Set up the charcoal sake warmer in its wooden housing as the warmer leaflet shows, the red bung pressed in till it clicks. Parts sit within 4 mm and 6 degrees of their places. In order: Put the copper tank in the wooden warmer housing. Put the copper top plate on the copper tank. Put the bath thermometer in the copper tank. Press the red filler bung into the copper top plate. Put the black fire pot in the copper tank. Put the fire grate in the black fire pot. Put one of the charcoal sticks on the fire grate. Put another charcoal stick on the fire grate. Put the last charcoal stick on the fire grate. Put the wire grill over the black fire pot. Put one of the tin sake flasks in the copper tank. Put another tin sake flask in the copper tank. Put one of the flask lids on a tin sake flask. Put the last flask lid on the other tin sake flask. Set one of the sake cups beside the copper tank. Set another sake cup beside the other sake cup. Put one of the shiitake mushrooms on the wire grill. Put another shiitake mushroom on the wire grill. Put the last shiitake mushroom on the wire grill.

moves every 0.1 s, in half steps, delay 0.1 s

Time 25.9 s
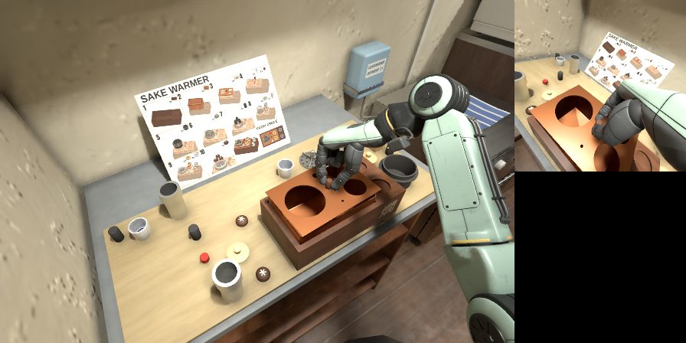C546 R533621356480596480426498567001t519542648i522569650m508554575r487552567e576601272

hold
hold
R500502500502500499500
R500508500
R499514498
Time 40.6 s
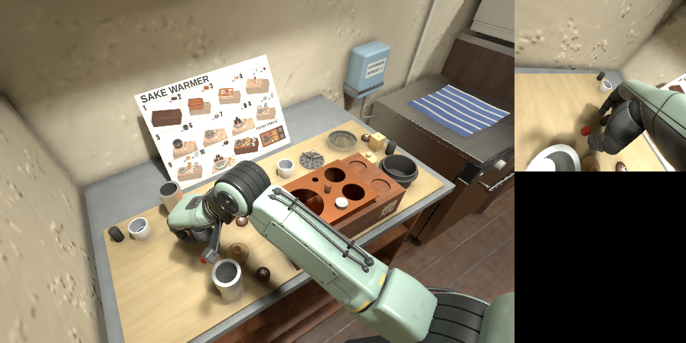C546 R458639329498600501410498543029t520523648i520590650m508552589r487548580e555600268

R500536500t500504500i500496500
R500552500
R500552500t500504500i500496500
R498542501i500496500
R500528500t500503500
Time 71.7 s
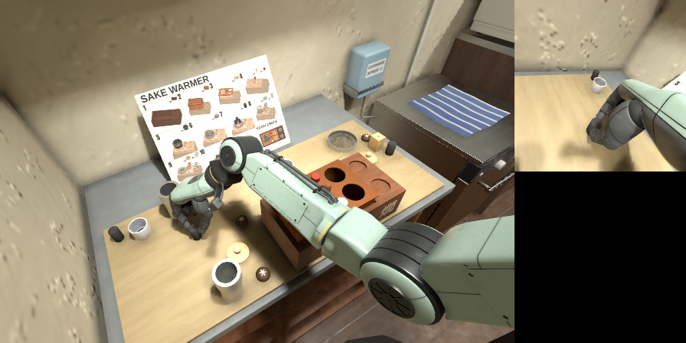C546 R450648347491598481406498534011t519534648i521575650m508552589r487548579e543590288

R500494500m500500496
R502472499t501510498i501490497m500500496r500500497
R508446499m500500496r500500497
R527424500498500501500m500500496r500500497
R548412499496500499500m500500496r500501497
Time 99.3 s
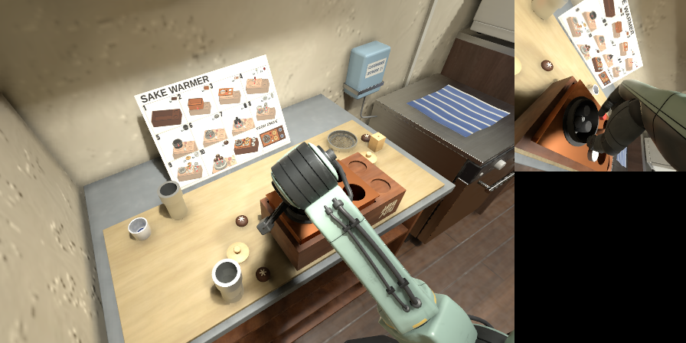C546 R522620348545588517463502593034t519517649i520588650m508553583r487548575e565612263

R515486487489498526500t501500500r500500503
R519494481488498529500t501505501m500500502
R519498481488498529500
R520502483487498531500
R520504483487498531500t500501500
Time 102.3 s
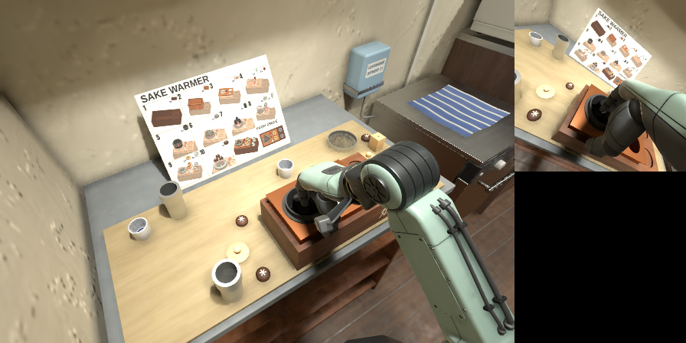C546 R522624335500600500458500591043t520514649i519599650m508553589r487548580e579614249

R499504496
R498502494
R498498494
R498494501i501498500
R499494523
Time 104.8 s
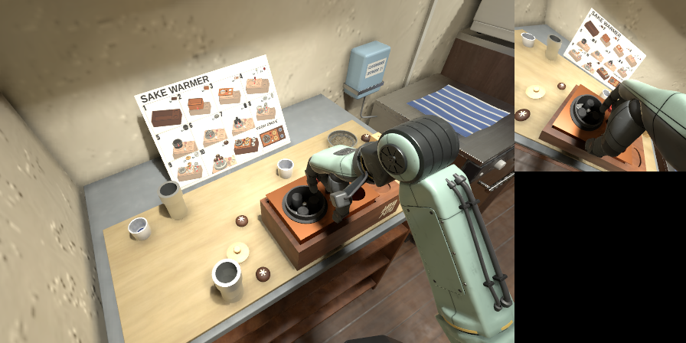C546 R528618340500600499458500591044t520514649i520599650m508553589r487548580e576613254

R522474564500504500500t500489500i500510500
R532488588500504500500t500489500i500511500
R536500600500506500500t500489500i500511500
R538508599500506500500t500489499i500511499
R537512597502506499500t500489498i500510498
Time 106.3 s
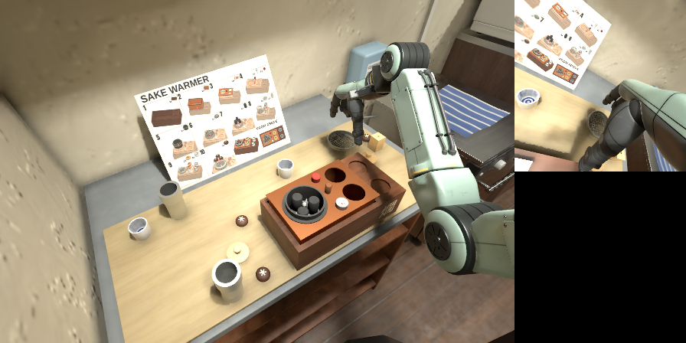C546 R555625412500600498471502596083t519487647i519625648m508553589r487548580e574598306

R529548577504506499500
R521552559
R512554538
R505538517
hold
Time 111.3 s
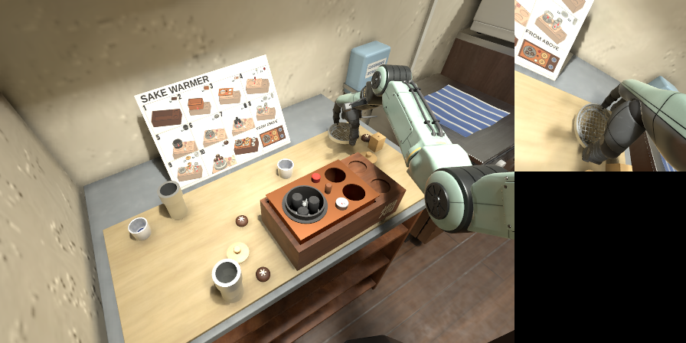C546 R560642429500600500475500597063t519500649i519609650m508554576r487550568e576590316

R470426438
R463438428
R459444423498502501500
R455454418
R456460413
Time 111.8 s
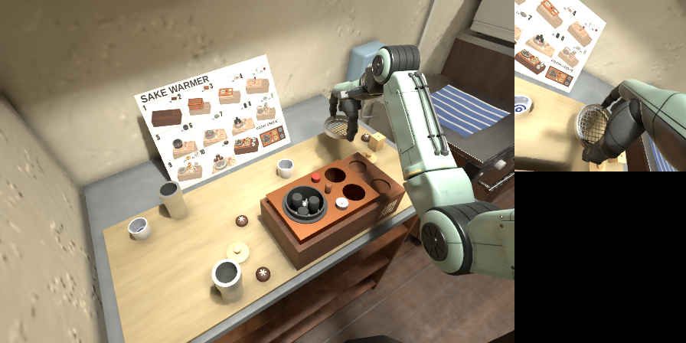C546 R551623411500600501477499597063t519500649i519609650m508554576r487552567e572598304

R455466411496502499500
R453470410
R452476408
R452478408498502501500
R452482408
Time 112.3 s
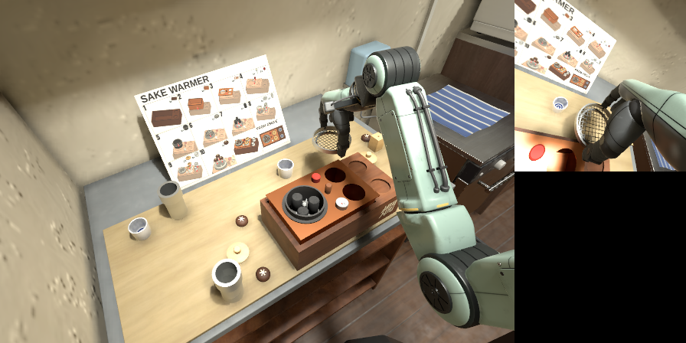C546 R539615386500600501478499598063t519500649i519609650m508554576r487552567e568605290

R452486408
R452490408496502499500
R452494408
R450504407
R453514410498500501500
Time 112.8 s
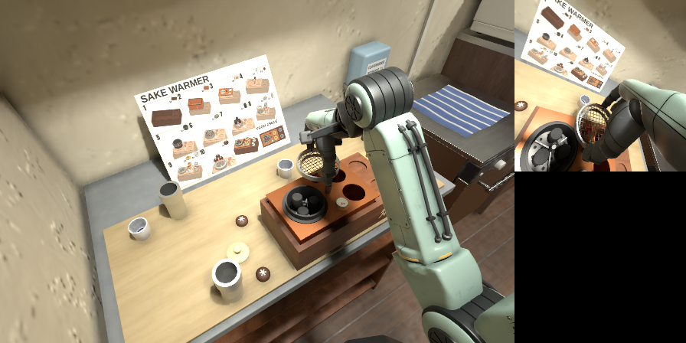C546 R526612361500600500481500598063t519500649i519609650m508554576r487552567e566610275

R463526430
R477534453
R488526476
R496512493498500501500
hold
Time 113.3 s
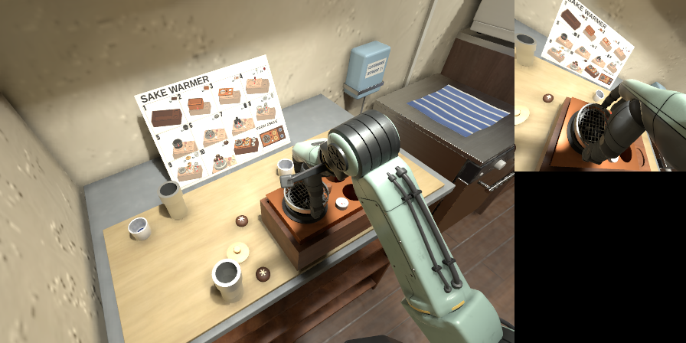C546 R519618347500600500481500598063t519500649i519609650m508554576r487552567e569613263

hold
R498504501
R498512501501498502500
R500514500
R500512500
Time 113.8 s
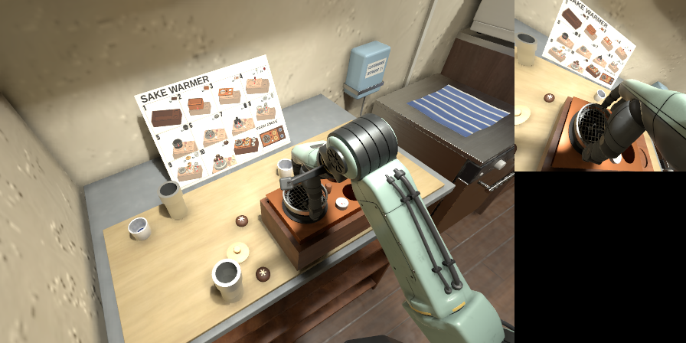C546 R519620347499600500480500598063t519500649i519609650m508554576r487552567e570613262

R500510500
R499508498
R499504498
R500502500
hold
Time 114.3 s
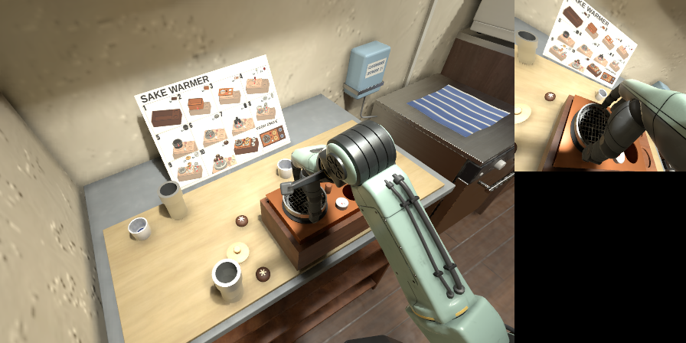C546 R519622347499600500480500598063t519500649i519609650m508554576r487552567e571613260

hold
Rt501511501i501490501
Rt499500500i500500501
Rt500499500i500501500
hold
R500500500t500499500i500500499
Rt500499500i500501500
Rt500495500i500505500m500500501r500500501
Rt500493500i500509500m500499506r500498505
Rt500495500i500506500m500500507r500498506
Rt501500500m500500507r500499506
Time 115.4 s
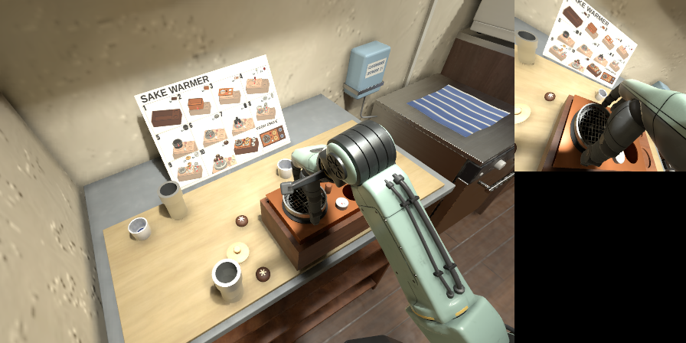C546 R519622347499600500480500598074t519493649i519617650m508553578r487551569e571613260

R500498500m500500507r500499507
R500488500m500499506r500499506
R500476500
R500472500m500500502r500499502
R500476500m500500501
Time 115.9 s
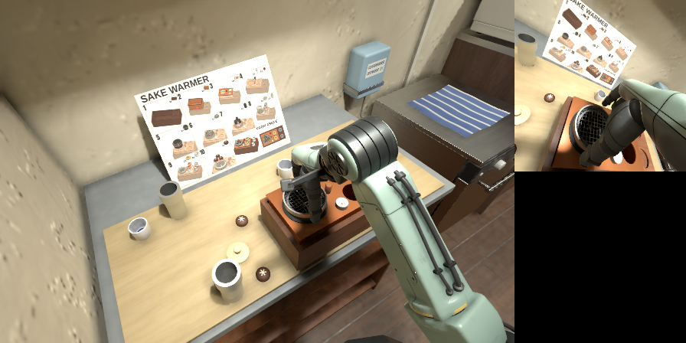C546 R519620347499600500480500598074t520493649i519620650m508552589r487549579e570613262

R500486500
hold
hold
R497498497t500501500i500499500
R485488486501498497500t500504500i500496500
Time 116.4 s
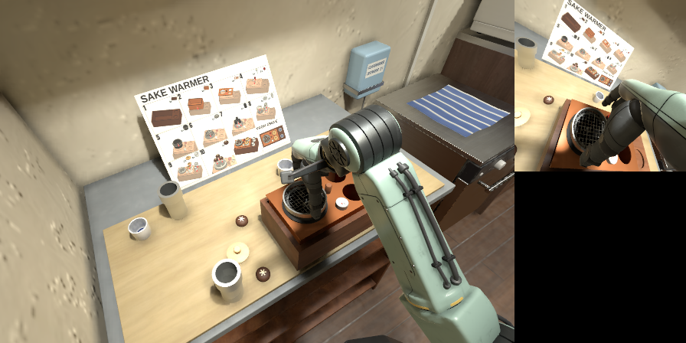C546 R519616347499600500480500598074t520493649i519620650m508552589r487548579e569612264

R469478474503494495500t500508500i500493500
R448478456505488488500t500510500i500491500
R431486440505484484500t499502500i500498500
R423494434507482481500t500508501i501491501m500500498r500500498
R423502434507480481500t500502500i500498500m500500501r500500501
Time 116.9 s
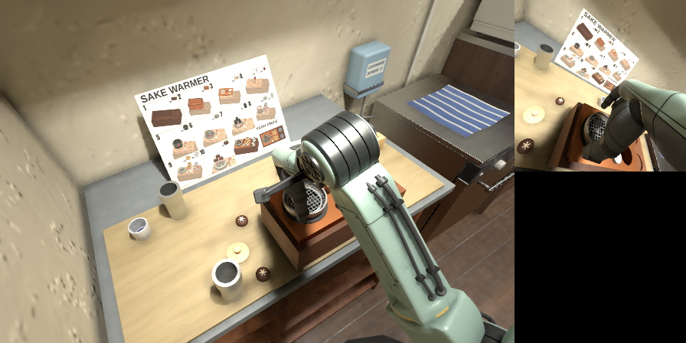C546 R508612338507600504472498596061t520502649i519611650m508552589r487548579e564612264

R423506434507480481500t500502500m500500501r500500501
R423508436507482481500t500508500i500493500m500500498r500500499
R423510434505480484500t500500499i500499500m500500499r500501500
R423512434505480484500t500505500i500495500r500500499
R425518436507482481500t500496500i500504500m500500502r500500501
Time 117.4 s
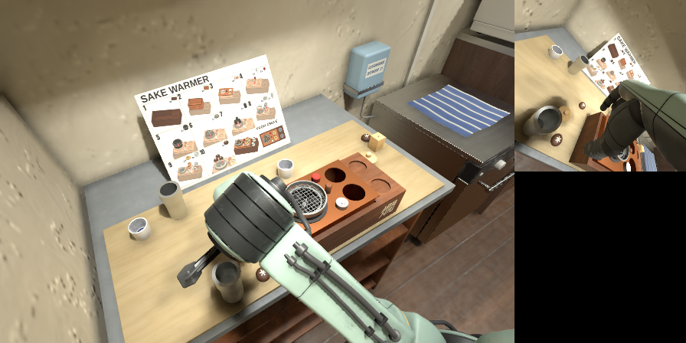C546 R487613320524596514455498589050t520509649i520603650m508552588r487548579e554610261

R430522438505482484500
R444526450503486489500t500497500
R462528466501492496500
R483520485500498500500
R497506497
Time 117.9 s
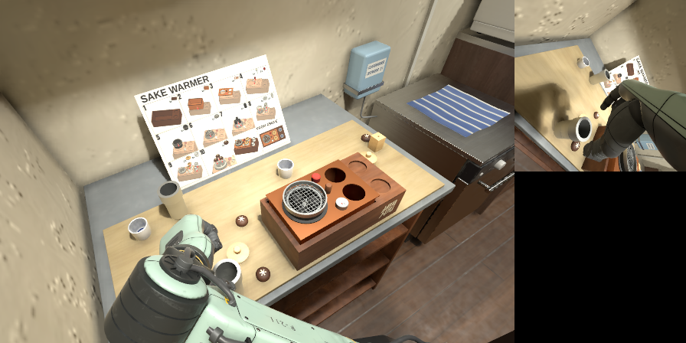C546 R471620306534591523443500582055t520505649i520607650m508552590r487548579e545608257

hold
hold
R508522506t500501500
R514544512t500504500i500497500
R519550513
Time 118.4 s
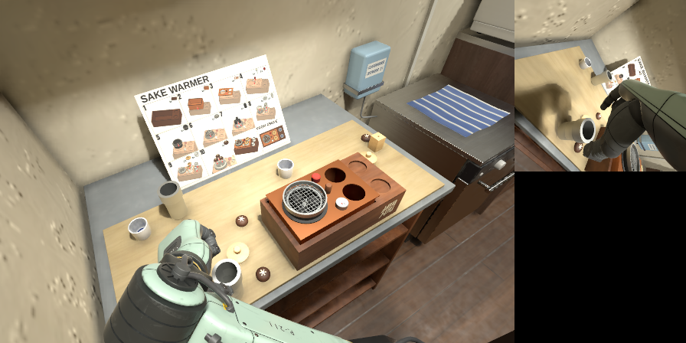C546 R471622306533591523443500582055t520505649i520607650m508552590r487548580e547609256

R518544511t500504500
R513534508t500504500i500497500
R508520504
R503508501t500503500
R501502502t500503500i500497500
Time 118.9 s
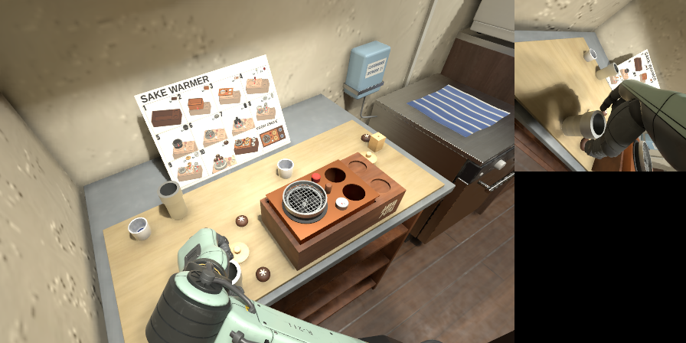C546 R475633309534591523443500582047t520511649i520602650m508552590r487548580e554611256

Rt500503500
Rt500504500
Rt500504500i500497500
Rt500504500i500496500
Rt500504500
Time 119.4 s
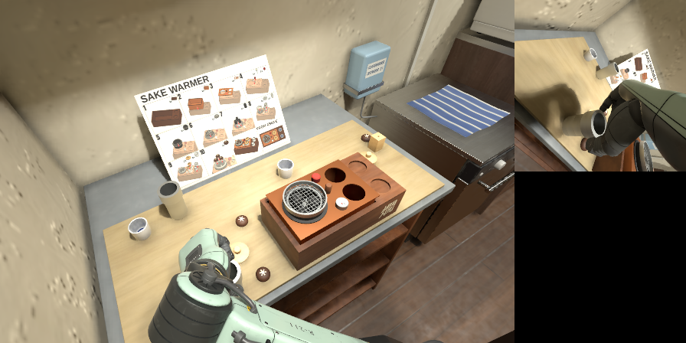C546 R475633309533591523443500582041t520516649i520599650m508552590r487548580e554611256

Rt500504500i500496500
Rt500504500i500495500
Rt500498500i500495500
Ri500499500
R500500500500498500500t500509499i500491499m500500498r500500499
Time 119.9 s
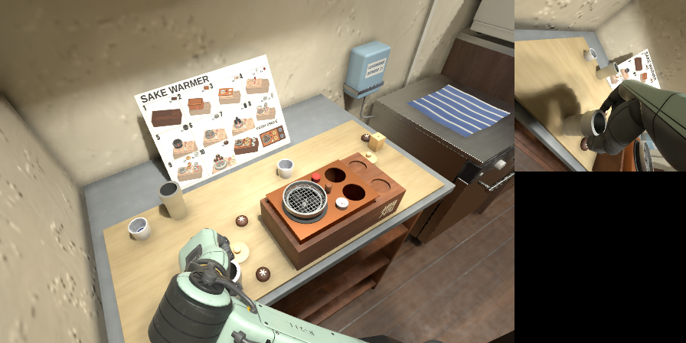C546 R475633309533591523443500582035t520519649i520593651m508552590r487548580e554611256

Rt501520497i502482497m500499496r500500496
Rt502527494i503474494
Rm500500496r500500496
Rt501527495i503473494m500500496r500500497
Rt501527495m500500496r500500497
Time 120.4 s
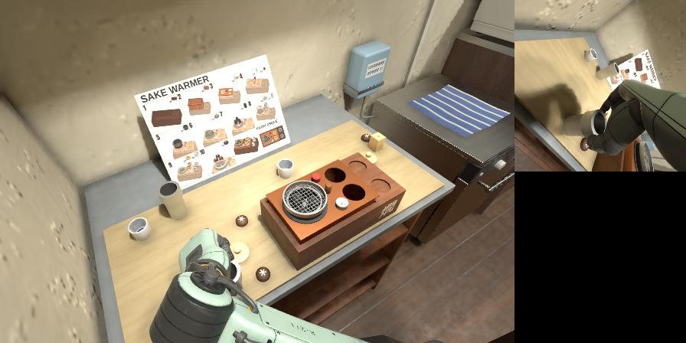C546 R475633309533591523443500582031t520521648i520591650m508552586r487548575e555611256

R500494500m500500496r500500497
R501474502t502527494m500500496r500501497
R500448506
R498424521500504500500m500500497r500501497
R499412538500506500500
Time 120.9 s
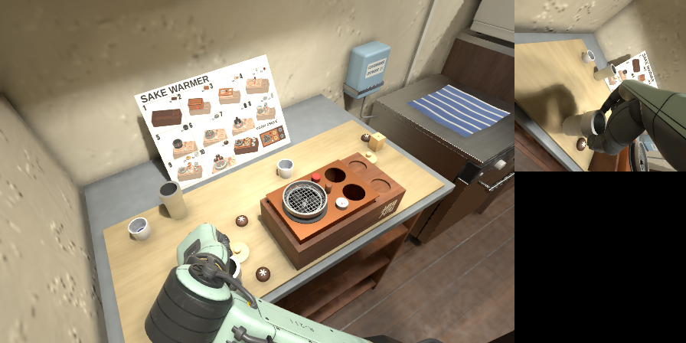C546 R475627309533592523443500582031t520521649i519591650m508552579r487549571e553610256

R502414554500506500500m500501498r500501498
R508422567500508500500
R516432577499508498500t501527494m500502499r500502499
R524440583499508498500
R535446583502508499500
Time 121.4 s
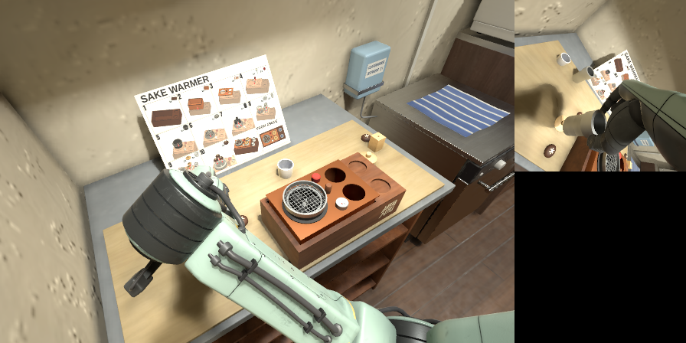C546 R477606325534592520448501585032t520521649i519591650m508553577r487551568e539605266

R543452583502508499500
R554458577502508499500
R563464572502508499500
R574470562502506499500
R584476553500506500500
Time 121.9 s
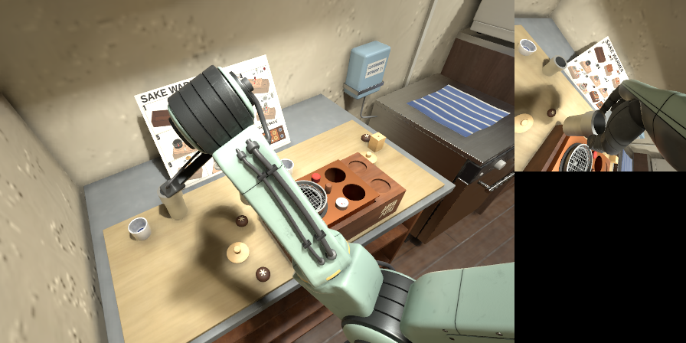C546 R490594347536592518455501589032t519521649i519591650m508554576r487552568e536601278

R591482542500508500500
R596488532502508499500
R601494521502508499500
R602498512500508500500
R601506502499508498500
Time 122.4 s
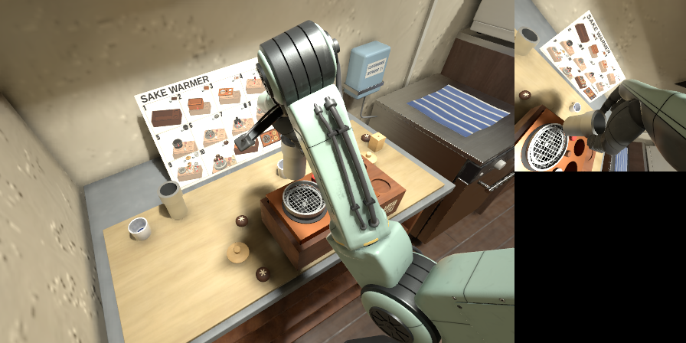C546 R515590358536592516461500592032t519521649i519591650m508554576r487552568e546603284

R601514493501508497500
R596526486501508497500
R589536482499508498500
R564542484
R539544490
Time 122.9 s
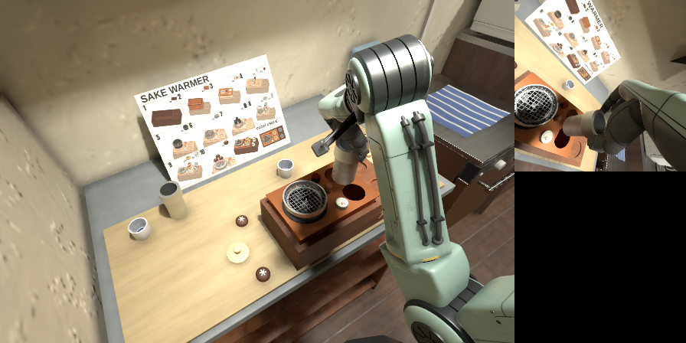C546 R542595356538592513467500594032t519521649i519591650m508554576r487552568e562609277

R517528495
hold
hold
R500506500
R501514497498500501500
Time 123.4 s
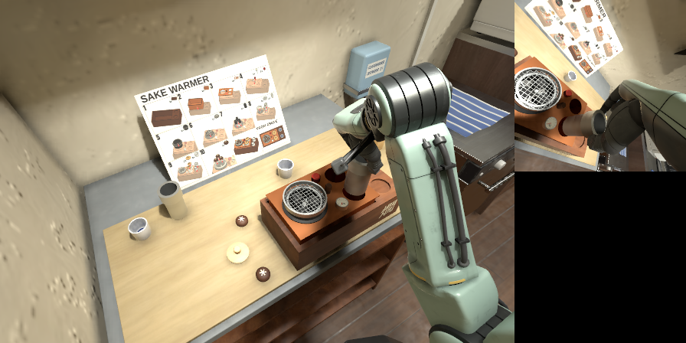C546 R548601355538592512468501595032t519521649i519591650m508554576r487552568e567611270

R501520497
R502520499500498500500
R499512498500484500500
R499506498500470500500
R501506497501464502500
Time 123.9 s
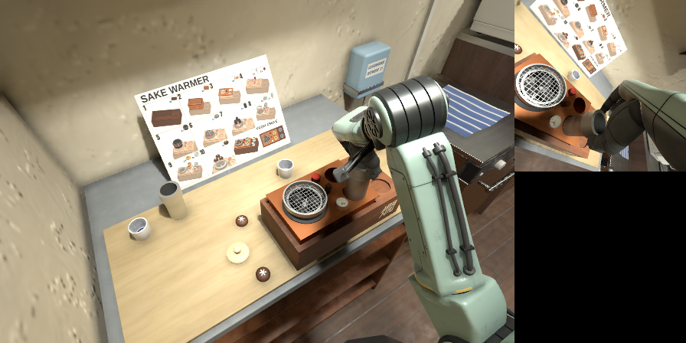C546 R548606354538592513463501593032t519521649i519591650m508554576r487552568e569612267

R503504497501466502500
R503500497502478499500
hold
hold
hold
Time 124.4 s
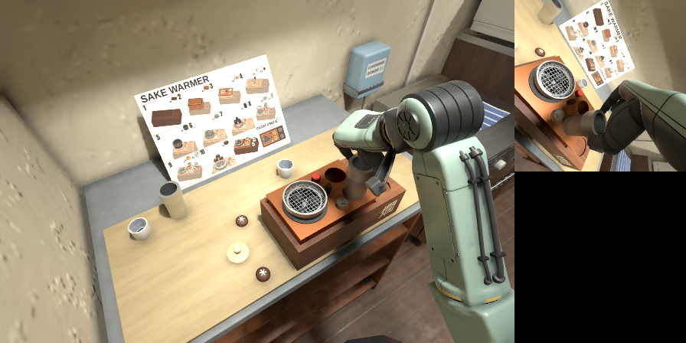C546 R548607354534591523443501582032t519521649i519591650m508554576r487552568e573613263

R500518500
R500538500
R499550498
R499550498
R500544500
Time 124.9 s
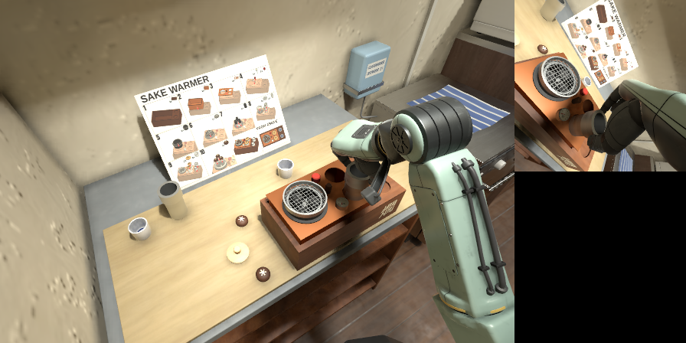C546 R548614354534591522443501582032t519521649i519591650m508554576r487552568e575613258

R500536500
R500524500
R499516498
hold
hold
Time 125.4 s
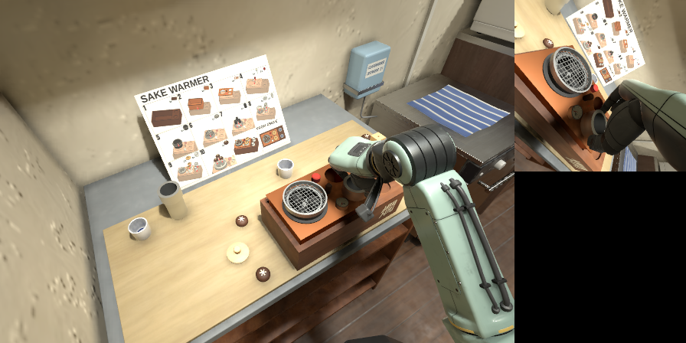C546 R548623354534591522443501582032t519521649i519591650m508554576r487552568e577614252

R500502500t500520496i503480496
Rt500507499i501493499
R500500500t500499500i500501500
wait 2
Rt500499500i500501500
Rt500498500i500503500
Rt500494500i500507500m500499504r500499503
Rt501495500m500500507r500499506
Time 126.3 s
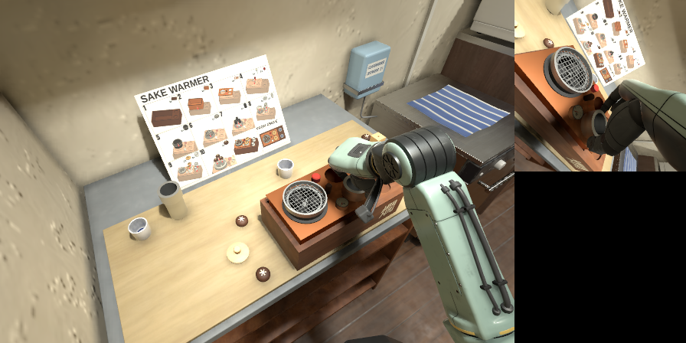C546 R548623354534591522443501582037t519518649i519594650m508554576r487552568e578614251

Rt501497500i501503500m500500507r500499506
R500496500m500500507r500499506
R500478500t500496500i500503500m500499506r500498505
R496458501t500493500i500506500m500499505r500498505
R475450502500498500500t500492500i500507500
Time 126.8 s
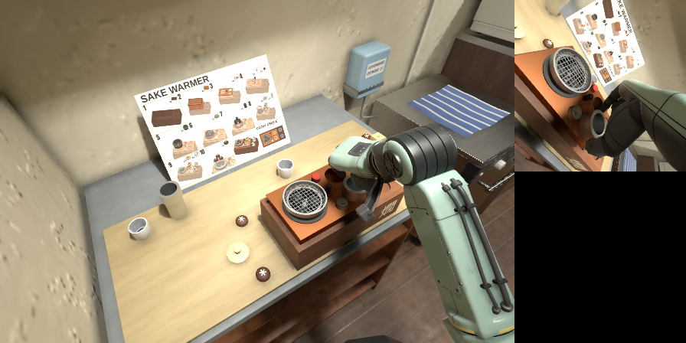C546 R548621354534591523443501582044t520513649i519599650m508553586r487550576e577614252

R450452501500494500500t500495500
R423462503500486500500r500500501
R405476505498480501500i500501500
R396488503498478501500
R396494503500478500500
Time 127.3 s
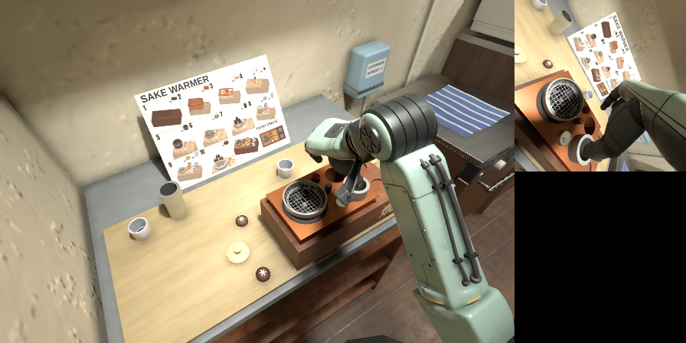C546 R532610355531591526435501576055t519506649i519606650m508553589r487548580e570612264

R396496503501478502500
R396498503501478502500
R396500503501478502500
R396502503499476503500
R397504505499476503500
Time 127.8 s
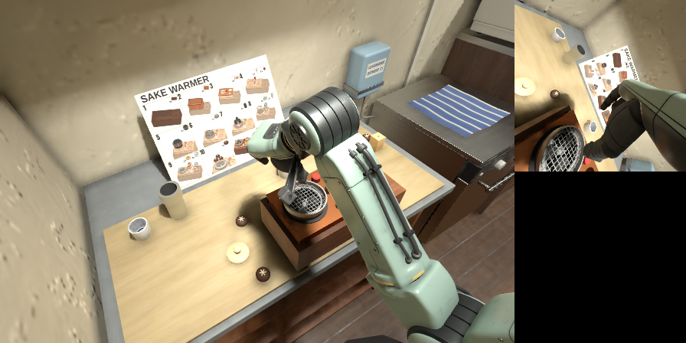C546 R503609356526591532421501562055t519506649i519607650m508553589r487548580e558609273

R397506505501478502500
R396508503501478504500
R396508503501478504500
R397510505501476502500
R397512505501476502500
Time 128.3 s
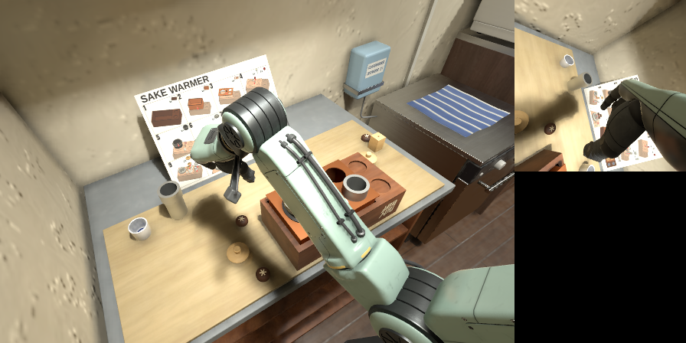C546 R474611357519591536410501544055t519506649i519607650m508553589r487548580e546604280

R399514505501478504500
R399516505501478504500
R399520507501476502500
R405524505499478504500
R423532503499488504500
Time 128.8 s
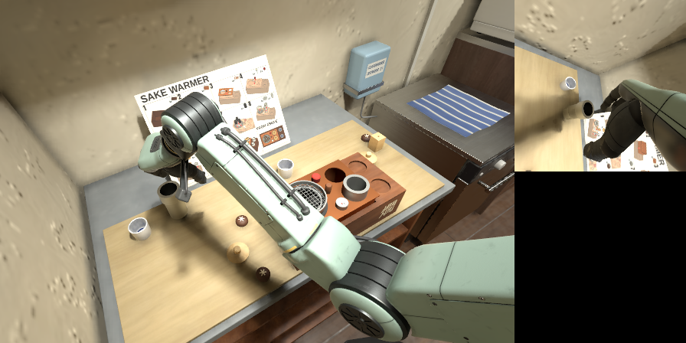C546 R445615359511591539403502523055t519506649i519607650m508553589r487548580e532595286

R446536502
R473522502
R494508502
hold
hold
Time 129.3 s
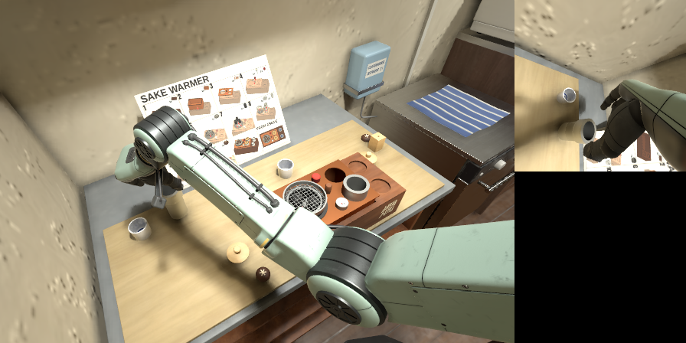C546 R432621359508592539402501518055t519506649i519607650m508553589r487548580e526591288

hold
hold
R502520512t500503500i500497500
R503540522502498499500t500505500i500496500
R505548523i500496500
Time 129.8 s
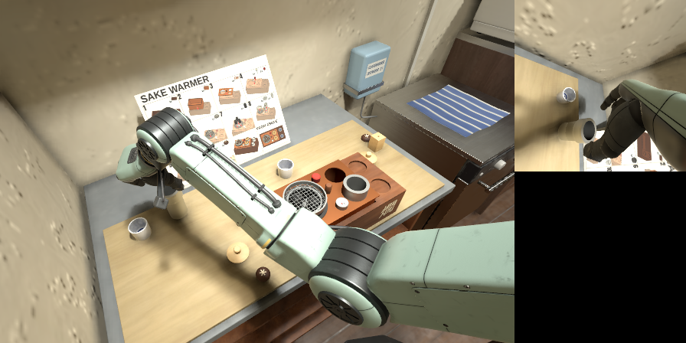C546 R433623360507592540402500518055t519506649i519606650m508553589r487548580e526591288

R504542520t500504500i500495500
R502532514t500504500i500495500
R502518508t500504500i500495500
Rt500504500i500495500
R500502500t500504500i500495500
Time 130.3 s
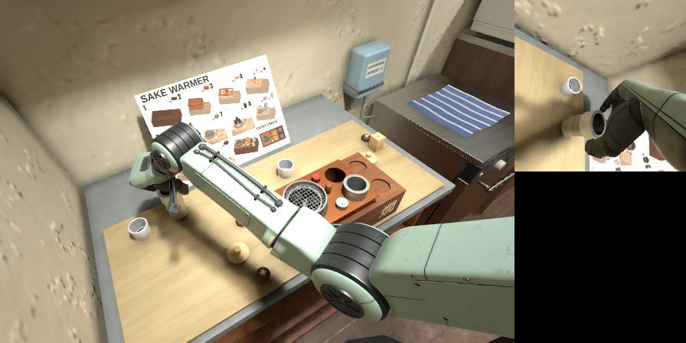C546 R433633365507591540402500517044t520513649i519598650m508553589r487548580e527591290

R500500500t500504500i500495500
Rt500504500i500495500
Rt500504500i500495500
Rt500504500i500499500
Ri500496500
Rt501513498i502486498m500500497r500500497
Rt502522496i503476495m500500496r500500496
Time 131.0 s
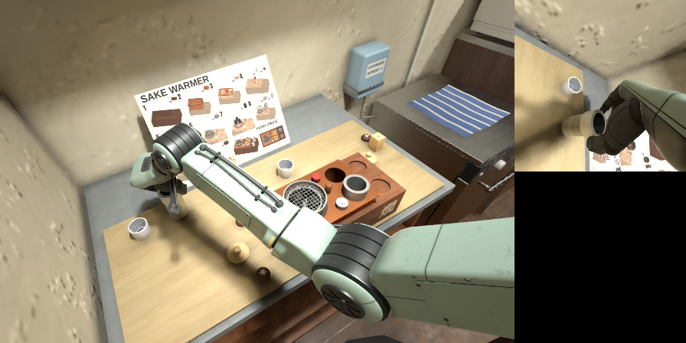C546 R434633365507591540402500517035t519519649i519592650m508553589r487548580e527591289

Rt502525495i504474494
R500496500t502526495i504473494m500500496r500500496
R504474499m500500496
R509450501i503473494m500500496r500500497
R528428502500502500500m500500496r500501497
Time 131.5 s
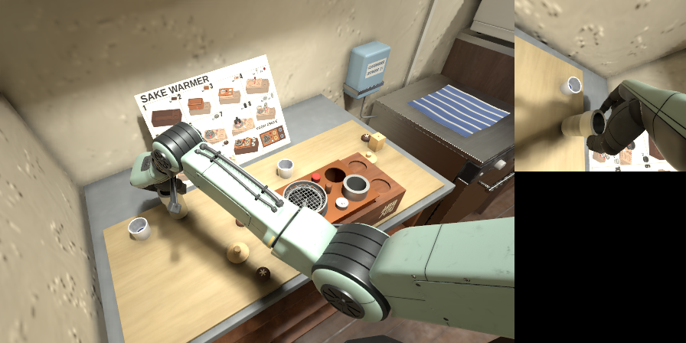C546 R434631365507591540402500517032t520520649i521590650m508553583r487549574e528591289

R549418501500506500500
R568424502498508501500m500500497r500501497
R580436502497508499500m500500497r500501497
R589444503499508498500
R591450503499508498500m500501498r500501498
